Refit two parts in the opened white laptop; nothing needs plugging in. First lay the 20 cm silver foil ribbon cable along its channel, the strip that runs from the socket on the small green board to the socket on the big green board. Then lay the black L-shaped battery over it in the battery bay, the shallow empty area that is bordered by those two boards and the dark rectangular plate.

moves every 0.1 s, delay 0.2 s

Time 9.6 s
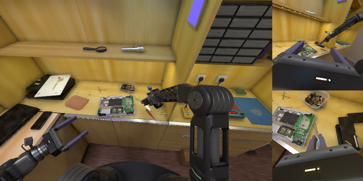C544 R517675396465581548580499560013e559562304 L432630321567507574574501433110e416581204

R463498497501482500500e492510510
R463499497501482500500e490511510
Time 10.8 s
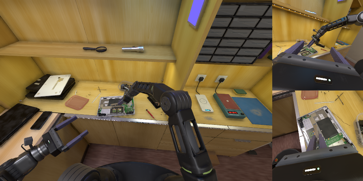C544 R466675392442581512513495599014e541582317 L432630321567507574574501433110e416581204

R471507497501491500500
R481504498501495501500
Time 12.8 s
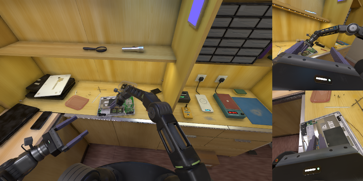C544 R448687391433574500499500600013e532606323 L432630320567507574574501433110e416581204

R501503500
R501501499
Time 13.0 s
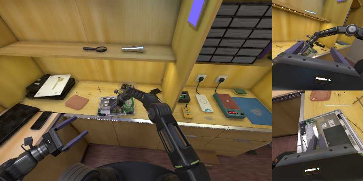C544 R449691391432574500499500600014e533608323 L432630320567507574574501433110e416581204

hold
hold
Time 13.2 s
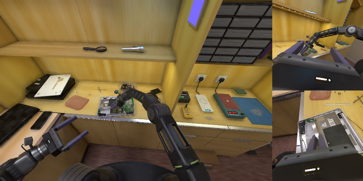C544 R449692392433574499499500600014e532609323 L432630320567507574574501433110e416581204

hold
hold
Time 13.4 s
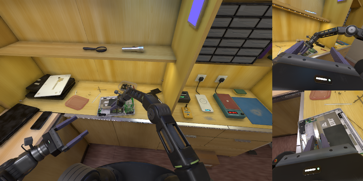C544 R449692391433574499499500600027e532609323 L432630321567507574574501433110e416581204

hold
R501491500
R501482500500501500500
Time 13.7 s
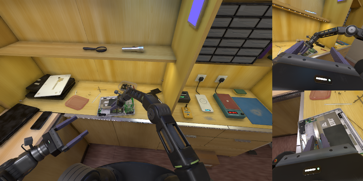C544 R449692391433574499499500600027e532609323 L432630320567507574574501433110e416581204

R505475501500503500500
R513474503500505500503
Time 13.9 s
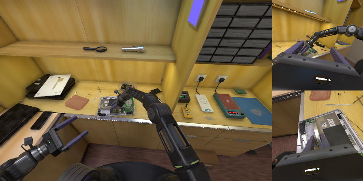C544 R449689392433574500500500600027e533608323 L432630320567507574574501433110e416581204

R528481509500511500500
R543491515499518500518
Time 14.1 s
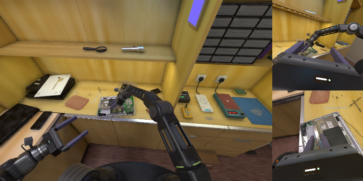C544 R450684392433574502503500600027e534603323 L432630320567507574574501433110e416581204

R551497517499521500500
R552500518499522499521
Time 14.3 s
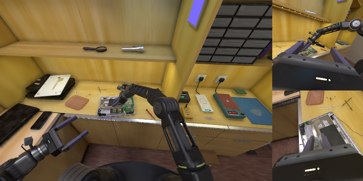C544 R457681395433574509513500599035e538596322 L432630320567507574574501433110e416581204

R553501518498522499500
R553501518499522499521
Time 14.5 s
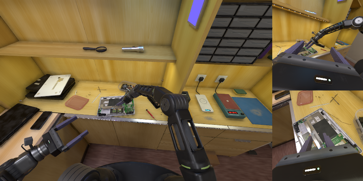C544 R468681399436574519529501596050e545589321 L432630320567507574574501433110e416581204

R554501518499522499500
R553500518499522499521
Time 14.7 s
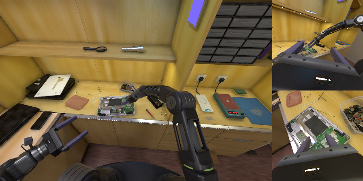C544 R480681403440575529545502589065e550585320 L432630320567507574574501433110e416581204

R554501518499522499500
R553501517499522500517
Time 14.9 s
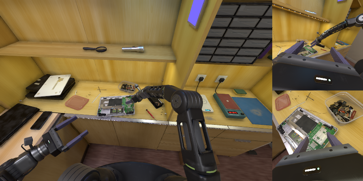C544 R492682407446575538560503580080e554581319 L432630321567507574574501433110e416581204

R554501517499523499500
R555501517499523499500
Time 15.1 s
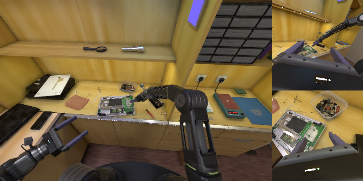C544 R503682411453576546572503569095e557579317 L432630321567507574574501433110e416581204

R554500516499522499500
R554501516499522499500
